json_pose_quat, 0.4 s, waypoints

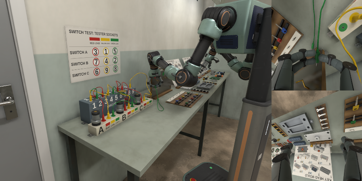R 428 -293 223, 42 -15 -89, -6 98 -19, 126, tips 0 -75 146, 12 74 147, -12 74 147. L 468 256 118, 7 -18 -98, 50 86 -12, 5, tips 0 13 130, 12 -10 130, -12 -10 131. Base. Camera -403 1020 420, 80 -54 -28, -56 -83 1
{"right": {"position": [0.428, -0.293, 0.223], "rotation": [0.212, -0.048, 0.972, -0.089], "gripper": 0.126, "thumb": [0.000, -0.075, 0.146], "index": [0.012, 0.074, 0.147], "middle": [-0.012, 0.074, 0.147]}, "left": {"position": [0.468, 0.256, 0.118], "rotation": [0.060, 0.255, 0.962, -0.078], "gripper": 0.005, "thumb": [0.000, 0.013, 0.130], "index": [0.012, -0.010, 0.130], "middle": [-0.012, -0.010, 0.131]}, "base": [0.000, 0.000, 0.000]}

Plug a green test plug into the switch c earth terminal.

{"left": {"position": [0.462, 0.259, 0.234], "rotation": [0.066, 0.116, 0.965, -0.226], "gripper": 0.000, "thumb": [0.000, -0.003, 0.120], "index": [0.012, 0.002, 0.124], "middle": [-0.012, 0.002, 0.124]}}
